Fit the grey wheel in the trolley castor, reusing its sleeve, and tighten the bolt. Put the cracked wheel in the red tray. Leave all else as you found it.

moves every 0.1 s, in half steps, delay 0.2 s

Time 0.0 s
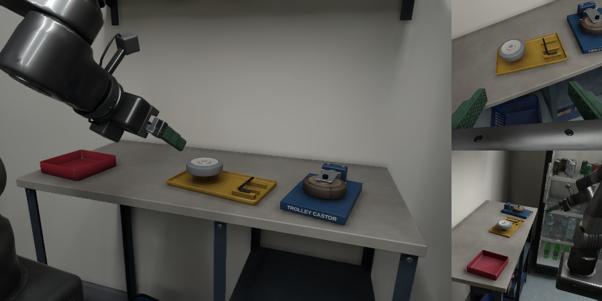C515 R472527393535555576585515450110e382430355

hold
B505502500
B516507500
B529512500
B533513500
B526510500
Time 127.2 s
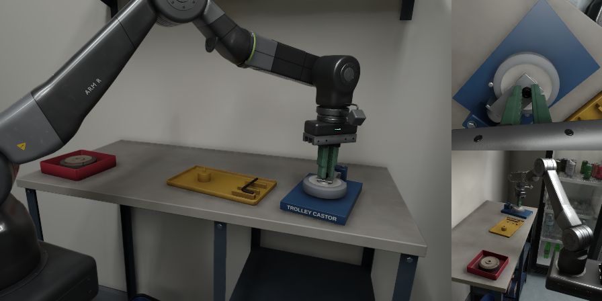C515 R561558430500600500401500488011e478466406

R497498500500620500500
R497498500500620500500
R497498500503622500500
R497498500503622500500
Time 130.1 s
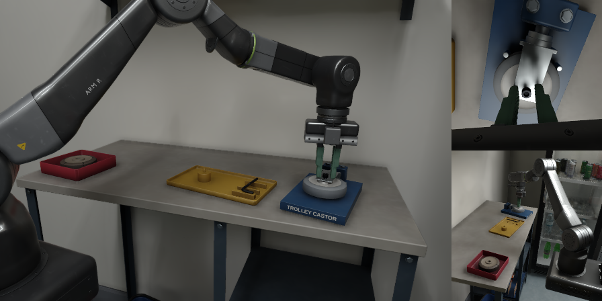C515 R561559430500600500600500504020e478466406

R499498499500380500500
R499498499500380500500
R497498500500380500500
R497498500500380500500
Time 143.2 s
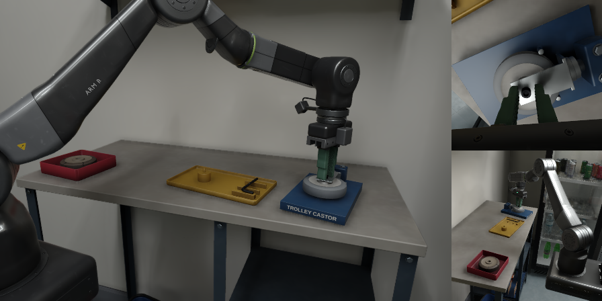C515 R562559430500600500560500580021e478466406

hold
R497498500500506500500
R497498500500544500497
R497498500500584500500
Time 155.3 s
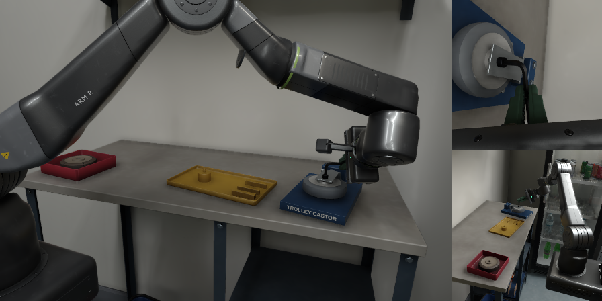C515 R572551432502546589500411546005e491472378

R499498499477500499500
R497500497459502500500
R496500496446502502500
R496502496441500501508
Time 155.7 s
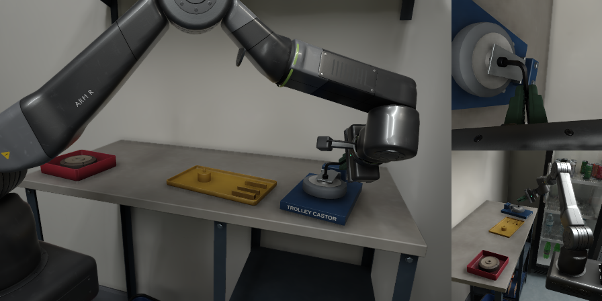C515 R572552432502556583500417556005e488469381

R497502494438500501500
R497502494438500501500
R499500496439500500508
R499500496439500500500
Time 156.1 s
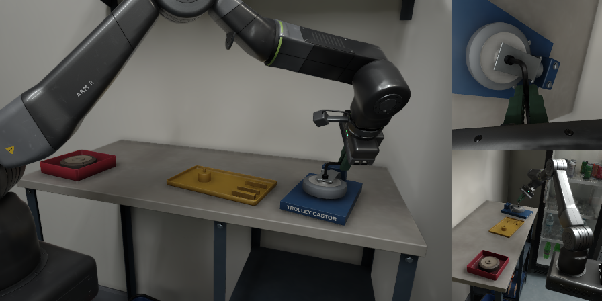C515 R572552431502586551501449586006e483466392

R499500496442500500500
R497498497453500500500
R497498497469500499500
R497498497486500500500
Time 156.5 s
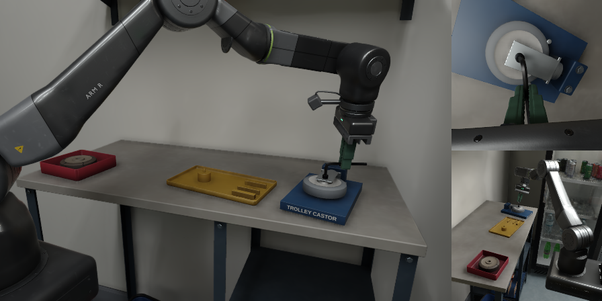C515 R572552430502599510501490599005e483471404

hold
hold
R496498498500500500500
R496500498500500500490
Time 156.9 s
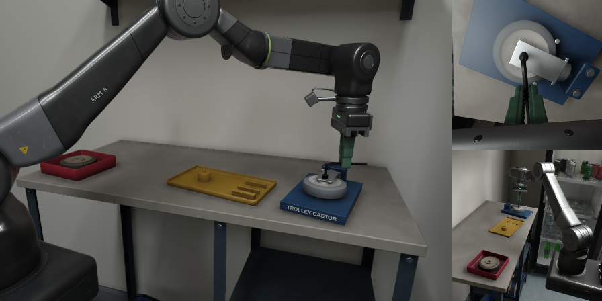C515 R572552430502600500501500600005e483472406

R496502498500502500500
R497504497500506500500
R497508494500514500500
R497512491500522500500
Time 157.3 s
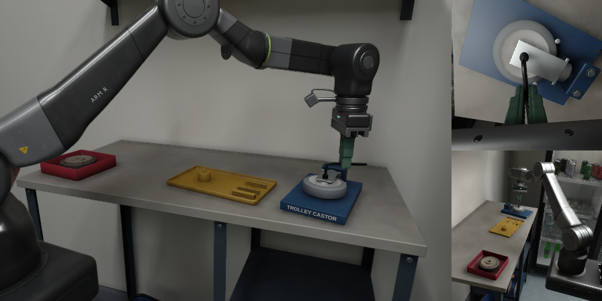C515 R572552429502600500503500600004e483472406

R497518489500528500500
R496524487500534500500
R495528486500536500500
R495532486500534500500
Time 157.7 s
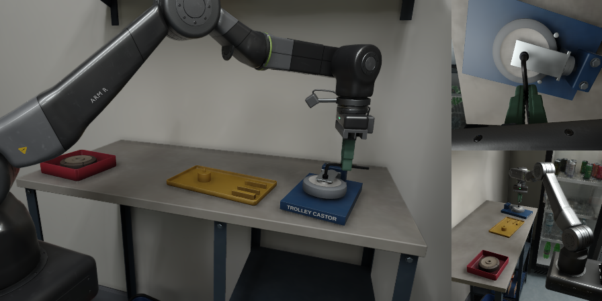C515 R572553427502600500523500597004e484472405

R492532486499534501500
R492534486500536503500
R490534487500536503500
R490534487500534503500
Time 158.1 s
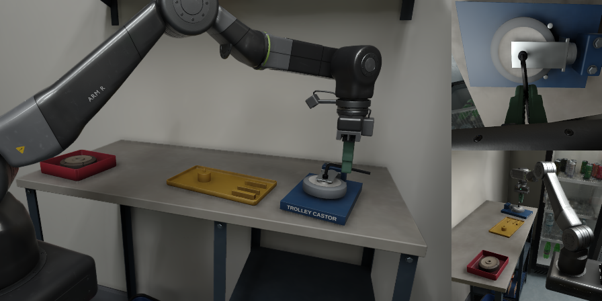C515 R571554425503600500547499588004e483471404

R489534488500532503500
R490534490500530503500
R490534490500526503500
R490534493498524504500
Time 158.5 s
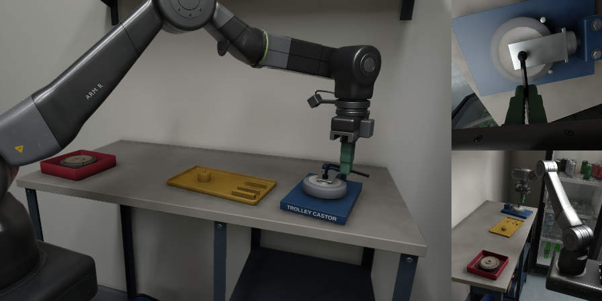C515 R570554423503600500564498577004e482469403

R490534493498524504500
R490534493500524503500
R492534494500520503500
R492534494498516504500
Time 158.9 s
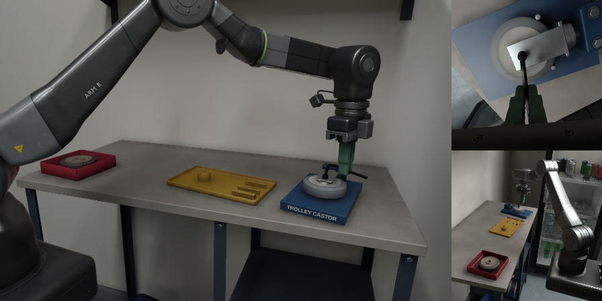C515 R569554422503600500574498567004e482468402

hold
hold
R493530496497506503500
R494526497497502503500
R494518497497496500500
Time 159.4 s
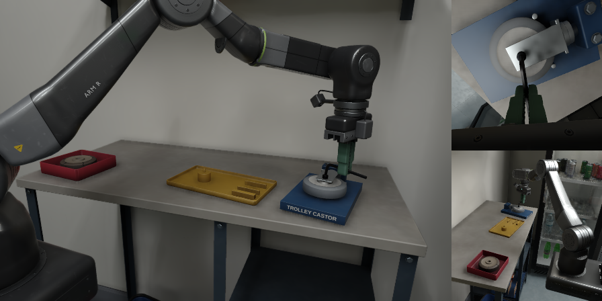C515 R569554422503600499576498565004e481468402

R496510498496492498500
R496504498496492498500
R496502498497494500500
R496500498499496499500
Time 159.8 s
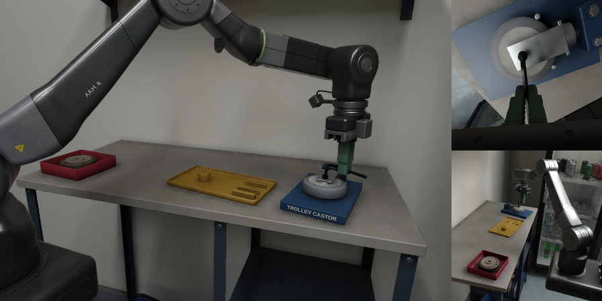C515 R569554422503600497572499569004e481468403

hold
hold
R496500498500498500508
R496500498503500497500
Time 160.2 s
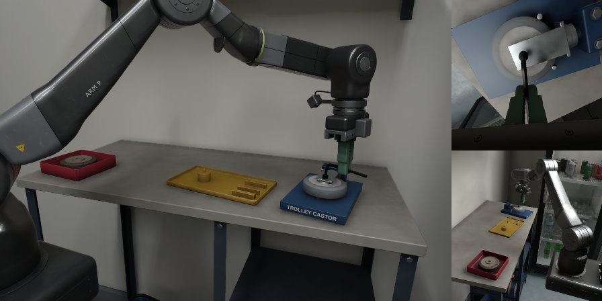C515 R569553422504600497571499570004e480467403

R497500500512500489500
R499498501523500478500
R500498503535502467500
R501498504542502460500
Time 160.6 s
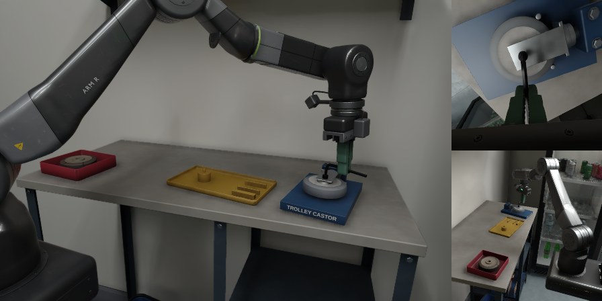C515 R569554422515599507570484569004e477462400

R501496507545502457500
R500494506542502460508
R500494503536502465500
R499496501532502470508
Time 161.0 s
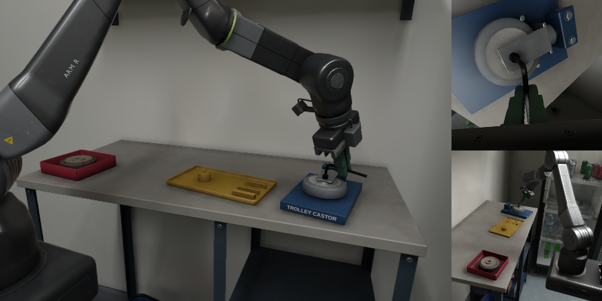C515 R570553423541585532562448559006e468452392

R499496501526500475500
R499498499522500479500
R499498501519500482500
R499498501517500483500
